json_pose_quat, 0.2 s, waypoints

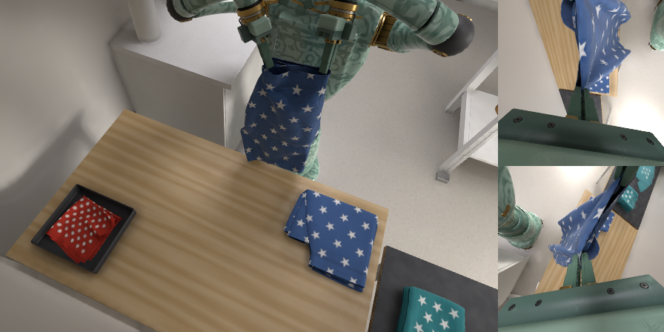R 436 -74 503, 15 47 -87, 71 56 43, 4. L 432 77 538, 48 6 -87, -81 40 -42, 3. Base. Camera 1087 95 1090, -48 -14 -86, -37 93 5
{"right": {"position": [0.436, -0.074, 0.503], "rotation": [0.027, -0.395, -0.883, -0.253], "gripper": 0.004}, "left": {"position": [0.432, 0.077, 0.538], "rotation": [0.224, -0.536, 0.806, -0.113], "gripper": 0.003}, "base": [0.000, 0.000, 0.000]}

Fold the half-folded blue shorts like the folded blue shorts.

{"right": {"position": [0.414, -0.072, 0.503], "rotation": [0.026, -0.392, -0.884, -0.254], "gripper": 0.000}, "left": {"position": [0.412, 0.074, 0.538], "rotation": [0.226, -0.537, 0.805, -0.111], "gripper": 0.006}}
